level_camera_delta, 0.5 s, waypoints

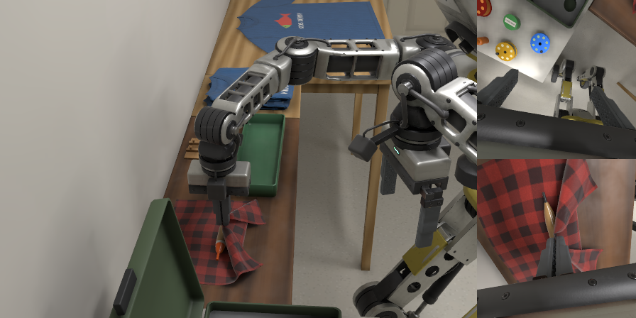R -62 751 915, 1 100 0, 99 -1 -13, 2. L 213 549 671, 0 100 0, -20 0 98, 110. Camera 808, -2 56 83, 100 4 0

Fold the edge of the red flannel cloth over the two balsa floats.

R468544504500500501501 L500500500
